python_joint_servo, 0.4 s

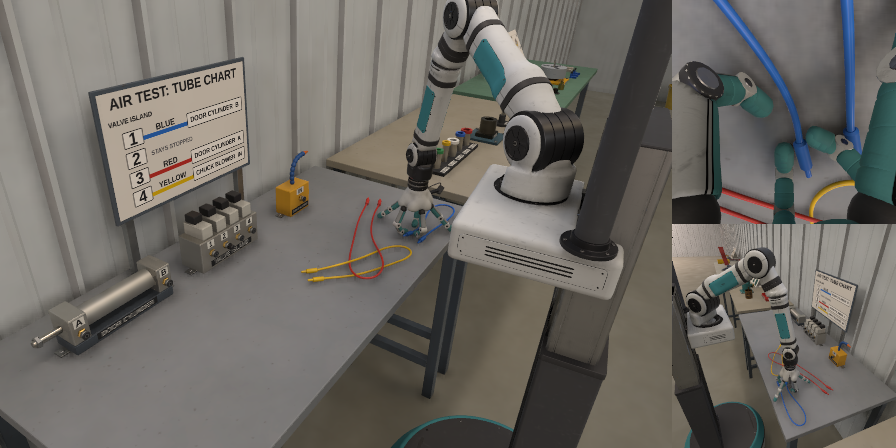R joints 43 52 114 0 14 -141, 384 -296 -1, 0 0 -100, -13 99 0, 39, tips 0 -28 132, 112 -36 130, 16 22 132, -16 22 132, -112 -36 130. Torso joints 837. Base. Camera -3 1024 771, 38 -78 -49, -89 -46 3
arm.servo_j([0.742, 0.899, 1.995, 0.009, 0.241, -2.455])
arm.gripper.move(0.039)
arm.move_thumb(0.000, -0.028, 0.132)
arm.move_index(0.112, -0.036, 0.130)
arm.move_middle(0.016, 0.022, 0.132)
arm.move_ring(-0.016, 0.022, 0.132)
arm.move_little(-0.112, -0.036, 0.130)
torso.move(0.837)
base.move(0.000, 0.000, 0.000)

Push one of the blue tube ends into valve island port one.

arm.servo_j([0.744, 0.901, 1.995, 0.011, 0.242, -2.459])
arm.gripper.move(0.027)
arm.move_thumb(0.000, -0.021, 0.133)
arm.move_index(0.113, -0.037, 0.129)
arm.move_middle(0.012, 0.017, 0.132)
arm.move_ring(-0.012, 0.017, 0.133)
arm.move_little(-0.113, -0.037, 0.129)
